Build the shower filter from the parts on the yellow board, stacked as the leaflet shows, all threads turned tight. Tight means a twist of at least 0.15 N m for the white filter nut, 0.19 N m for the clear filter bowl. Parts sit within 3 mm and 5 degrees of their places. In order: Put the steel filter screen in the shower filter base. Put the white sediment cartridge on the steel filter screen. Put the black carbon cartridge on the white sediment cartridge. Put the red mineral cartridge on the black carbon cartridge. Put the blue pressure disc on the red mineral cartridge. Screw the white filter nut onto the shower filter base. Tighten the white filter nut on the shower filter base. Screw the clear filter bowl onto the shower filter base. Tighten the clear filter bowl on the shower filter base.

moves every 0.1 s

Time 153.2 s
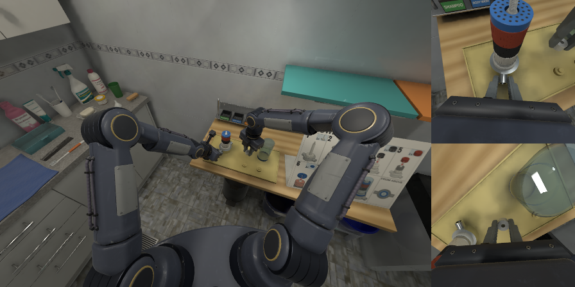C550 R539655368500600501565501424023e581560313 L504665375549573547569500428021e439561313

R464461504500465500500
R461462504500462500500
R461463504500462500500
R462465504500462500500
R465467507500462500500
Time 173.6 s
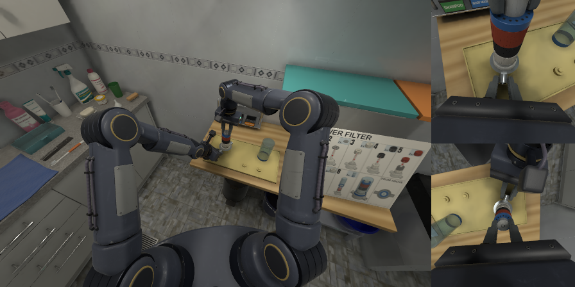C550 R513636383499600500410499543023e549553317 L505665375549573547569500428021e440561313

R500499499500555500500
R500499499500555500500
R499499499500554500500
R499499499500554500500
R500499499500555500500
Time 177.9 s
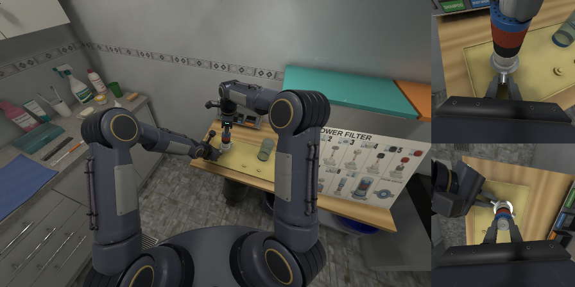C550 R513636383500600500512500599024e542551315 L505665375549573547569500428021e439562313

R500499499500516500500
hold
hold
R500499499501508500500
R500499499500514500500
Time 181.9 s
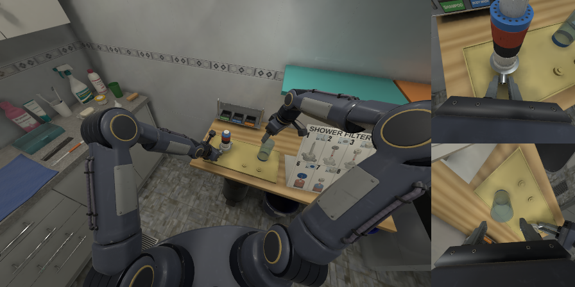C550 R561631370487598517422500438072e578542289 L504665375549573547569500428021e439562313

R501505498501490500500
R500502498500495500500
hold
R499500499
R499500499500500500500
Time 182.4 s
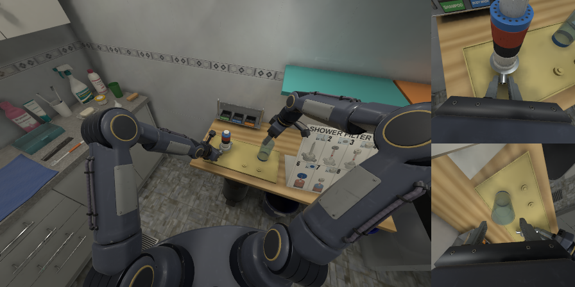C550 R562633370485598516428500430072e580543289 L504665375549573547569500428021e439562313

hold
hold
R499506499
R499514499
R500519499
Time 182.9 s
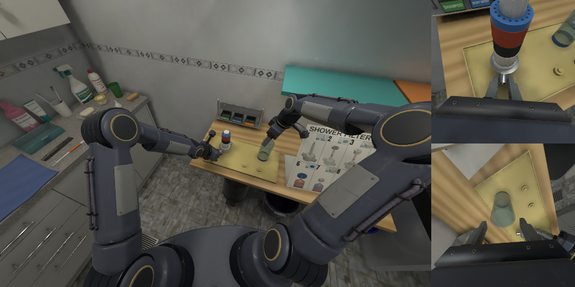C550 R562636370485598516429500430072e580544291 L504665375549573547569500428021e439562313

R500520499
R499517499
R499513498500500500460
R499506499500500500460
R499501499501500500460
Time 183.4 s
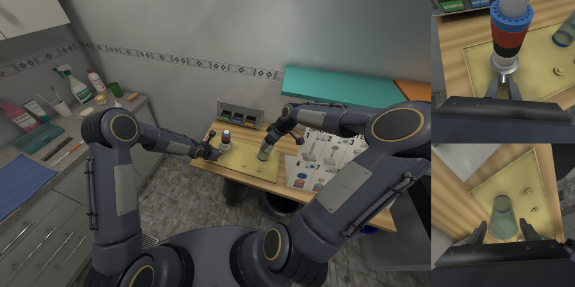C550 R562644370485598515429500430072e581546294 L504665375549573547569500428021e439562313

hold
R500498499500500500500
R500498499500500500460
R499497499500500500490
R497486498500498500490
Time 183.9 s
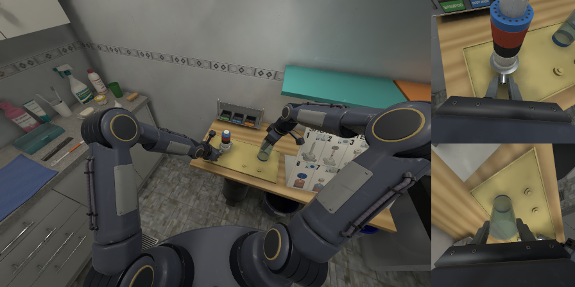C550 R562644370485598516429500430058e581546294 L504665375549573547569500428021e439562313

R493472496500493500490
R481460490500481500500
R469454483500469500500
R461455479500461500500
R457456478500457500500
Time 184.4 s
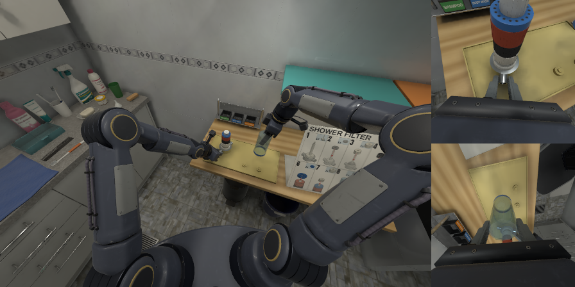C550 R550624364480598508463500407058e579542286 L504665375549573547569500428021e439562313

R453458477500456500500
R452462479500457500500
R451465487500453500500
R453471500499451500500
R460483523499452500500
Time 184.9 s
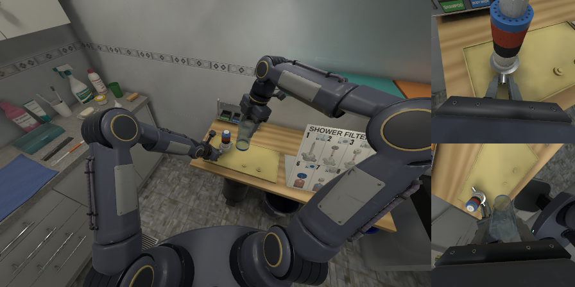C550 R527606356480598492539500408058e574543295 L504665376549573547569500428021e439562314

R469494542500455500500
R477501549500460500500
R481504547501466500500
R487506533501477500500
R493506518501487500500
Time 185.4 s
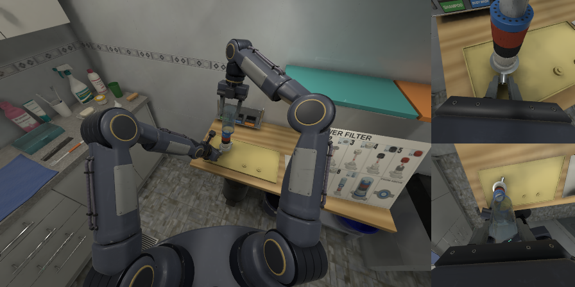C550 R513604379492597479592500462058e556561323 L505665375550573547569500427021e439562313

R498504509501494500500
R500503503
hold
R500501499
hold
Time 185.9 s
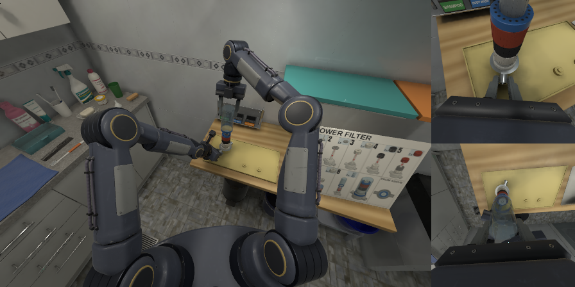C550 R512606382493598480594500467058e553563326 L505665375549573547569500428021e439562313

hold
hold
R500506498
R500514497
R500518498
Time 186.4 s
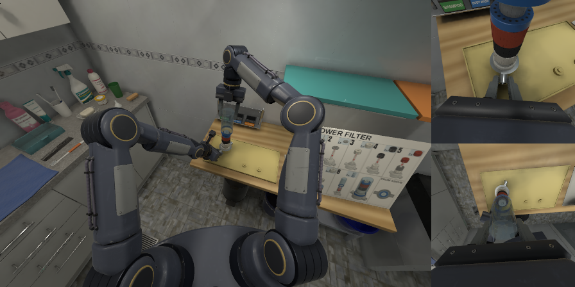C550 R512609381493598479594500467058e555563326 L505665375550573547569500427021e439562313

R499517499
R499518499
R500522498
R500530498
R500537499
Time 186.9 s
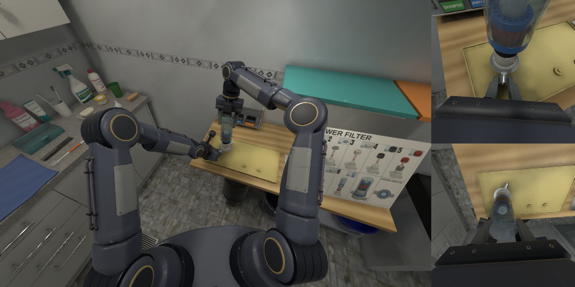C550 R512622381493598480594500467058e558565327 L505665375549573547569500428021e439562313

R500535499e507513507
R500527499
R500519499
R500512499
R500506499
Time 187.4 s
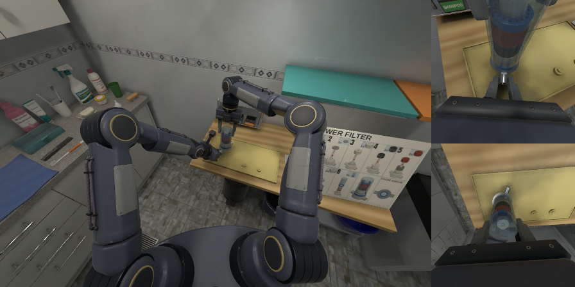C550 R512636381493598479594500467058e561570329 L505665375549573547569500428021e439562313

hold
hold
R500499499500500500513
hold
hold
R499499498
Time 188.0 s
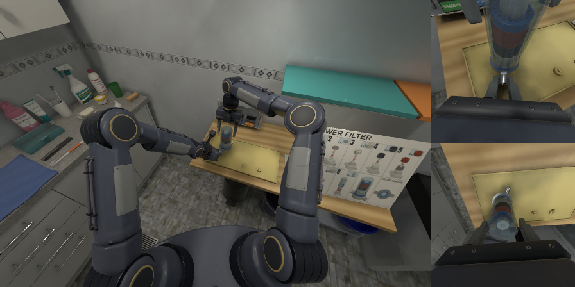C550 R512636381492597479594500467071e561570329 L505665375549573547569500427021e439562313

R499499498501498499500
R500499500505492498500
R501500501510484498500
R501500501514475498500
R501501501515468499500
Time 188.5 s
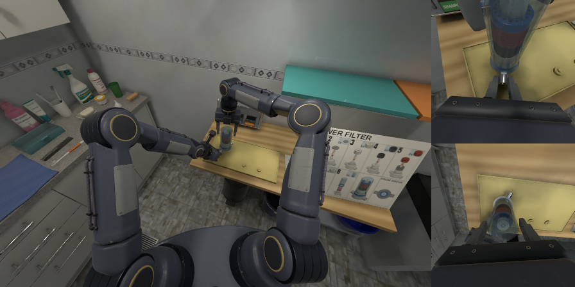C550 R512636382499600491599500489071e562566327 L505665375549573547569500428021e439562313

R500500501510463500500
R500499500504465500500
R500500499501474500500
R500499498500483500460
R500499499499491500460
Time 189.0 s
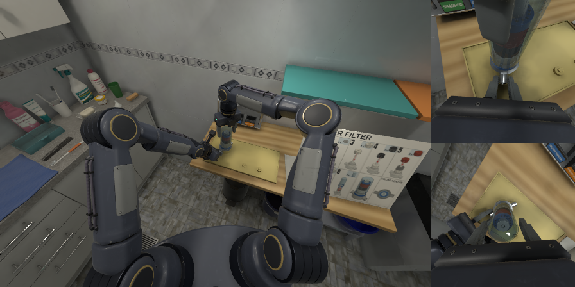C550 R512636382500600500590500543071e565566325 L505665375549573547569500428021e439562313

R499499499500497500460
hold
R500499499500501500460
R500499499500501500490
R500499499500500500490
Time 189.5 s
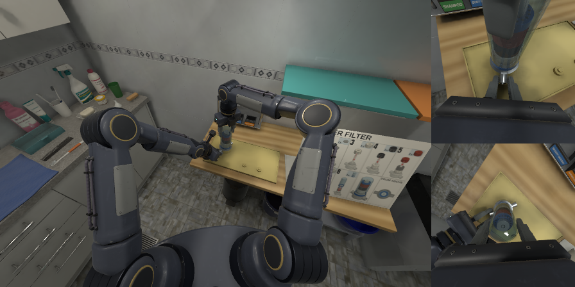C550 R512637383500600500590500545058e565566325 L505665375549573547569500427021e439562313

R500500499500500500490
hold
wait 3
R500500498500522500500
R500500498500544500500
R499500499500551500500e494496499
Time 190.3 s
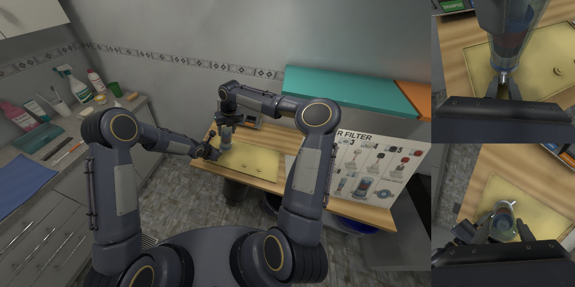C550 R512637383500600500597500523058e564564324 L505665375549573547569500428021e439562313

R499500499500551500500
R500500499500552500500
R500500499500553500500
R500500499500553500500
R500500499500553500500
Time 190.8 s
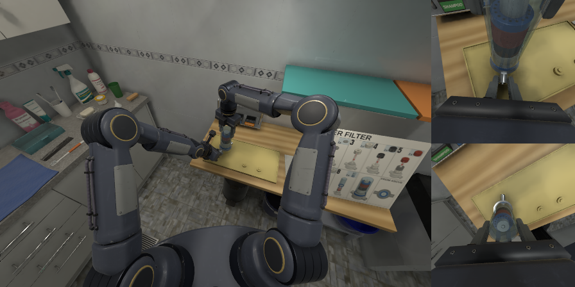C550 R512637383500600500574500432058e560561323 L505665375549573547569500428021e439562313

R500500499500552500500
R500500499500553500500
R500500499500552500500
R500500498500552500500
R500500498500553500500
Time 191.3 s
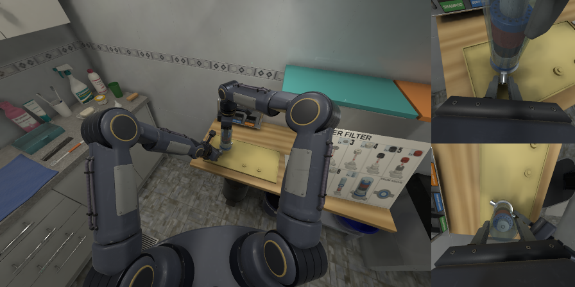C550 R512637383500600500484500401058e555557320 L505665375549573547569500427021e439562313

R500500499500551500500
R500500499500552500500e492498499
R500500499500552500500
R500500498500553500500
R500500498500553500500
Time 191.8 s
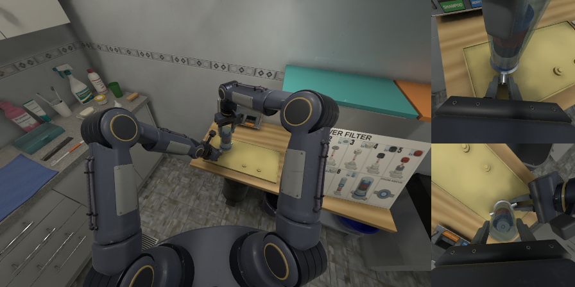C550 R512637383500600500409500457058e550554318 L505665375549573547569500427021e439562313

R500500499500553500500
R500500499500553500500
R500500499500553500500
R500500498500552500500
R500500498500551500500
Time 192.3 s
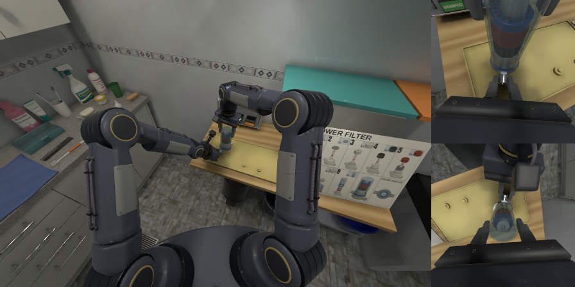C550 R513637383500600500415500553058e544551315 L505665375549573547569500427021e439562313

R500500499500552500500
R500500499500553500500
R500500499500553500500
R500500498500552500500
R500500498500552500500
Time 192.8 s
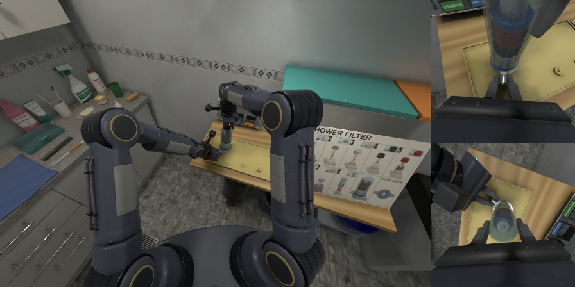C550 R513637383500600500506500600058e537550313 L505665375549573547569500427021e439562313

R500500499500553500500e488501499
R500500499500553500500
R500500499500551500500
R500500499500548500510
R500500499500530500500
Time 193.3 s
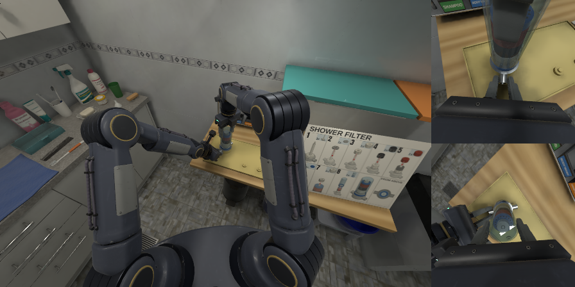C550 R513637383500600500586500551058e530550311 L505665375549573547569500427021e439562313

R500500499500511500500
hold
hold
hold
hold
R500499499500478500500
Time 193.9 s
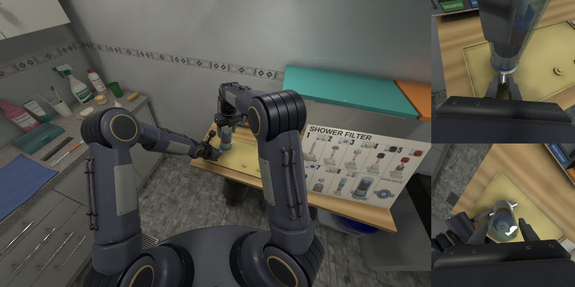C550 R513638383500600500590500543068e529550311 L505665375550573547569500427021e439562313

R500499498500456500500
R500499499500448500500
R500499499500447500500
R500499499500448500500
R500499499500448500500
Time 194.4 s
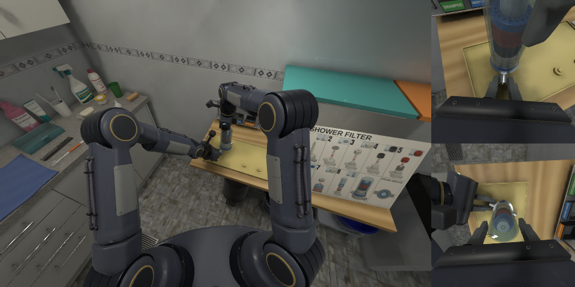C550 R512637383500600500521500598068e536550313 L505665375549573547569500428021e439562313

R500499499500448500500
R500499499500447500500
R500499498500447500500
R500499499500448500500
R500500499500448500500
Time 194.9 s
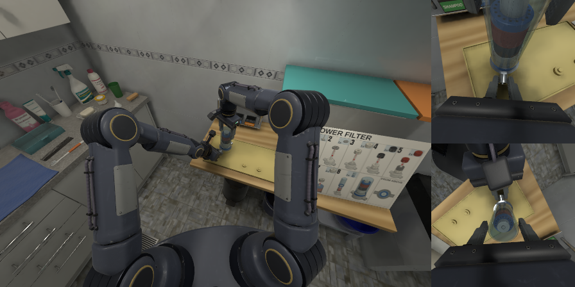C550 R512637383500600500429500570068e542551315 L505665375549573547569500428021e439562313

R500500499500448500500e515506507
R499499498500447500500
R500499499500448500500
R500499499500449500500
R500500499500447500500
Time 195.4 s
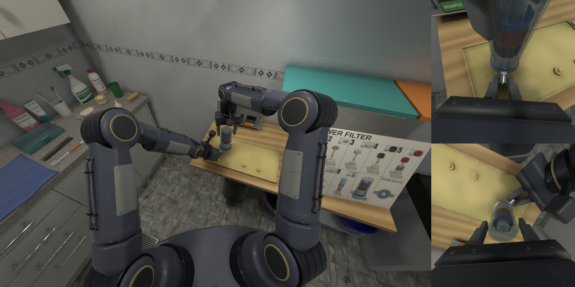C550 R513637383500600500402500480068e550554318 L505665375550573547569500428021e439562313

R500500499500448500500
R500499499500447500500
R499499499500448500500
R499499499500448500500
R500499499500447500500
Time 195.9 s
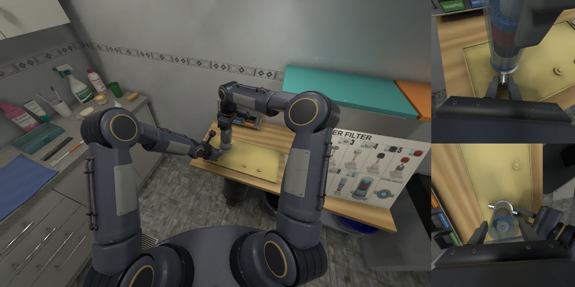C550 R512637383500600500464500407068e555557320 L505665375549573547569500428021e439562313

R500499498500448500500
R500500499500447500500
R500500499500448500500
R500499499500448500500
R500499499501447500500
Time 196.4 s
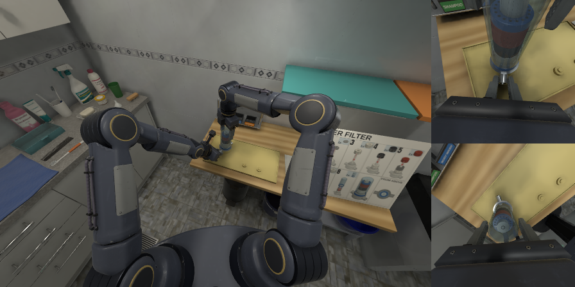C550 R512637383500600499558500418068e559560322 L505665375549573547569500428021e439562313

R500499499501447500500e510510506
R500499498500447500500
R500500499500448500500
R499500499500448500500
R499499499500446500500
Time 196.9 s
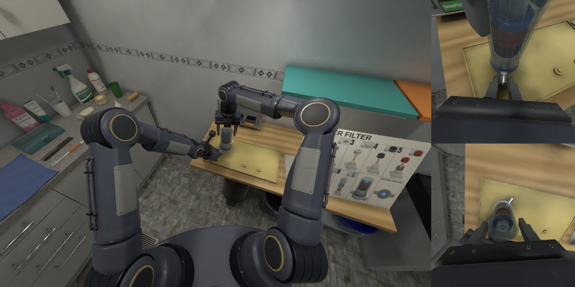C550 R512638382500600500600500504068e564565325 L504665375549573547569500428021e439562313

R500499499500451500460
R500499498500469500460
R500499498500489500460
R500499499
R500499499500500500460
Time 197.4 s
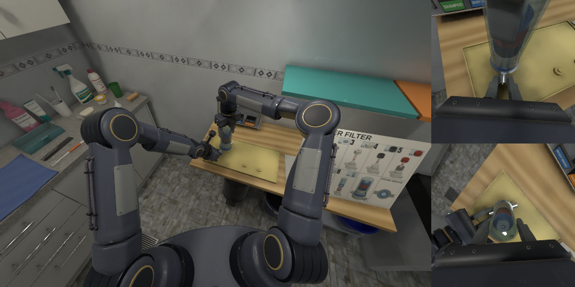C550 R512637382500600500587500549058e565567326 L505665375549573547569500428021e439562313

R500499499500501500490
R500499499501501500490
R499500499501500500490
hold
R500500500500500500500
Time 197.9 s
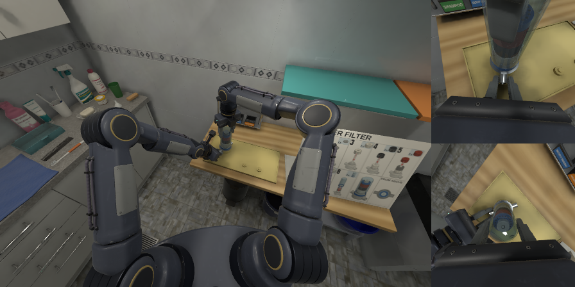C550 R512637382500600500587500549058e565567326 L504665375549573547569500428021e439562313

hold
hold
R500500499501522500500
R500500499501544500500
R500500499500552500500e494495498
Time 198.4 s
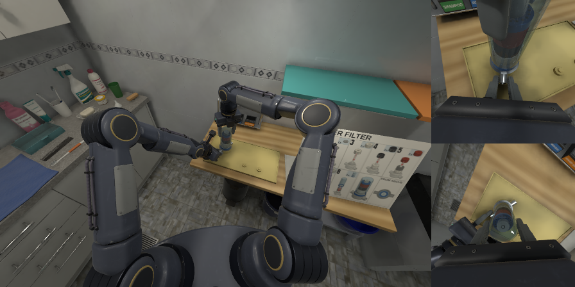C550 R513637382500600500598500519058e564565325 L505665375549573547569500428021e439562313

R500500499500553500500
R500500499500553500500
R500500499500553499500
R500500499500552499500
R500500499500552499500
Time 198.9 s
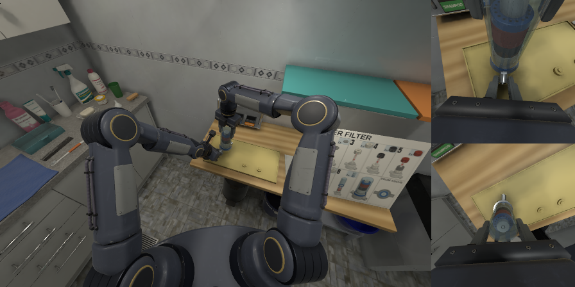C550 R512638383500600500570500428058e560561323 L505665375549573547569500428021e439562313

R501500499500553499500
R501500499500554499500
R501500499500553499500
R501500498500553499500e492496498
R501500498500553499500
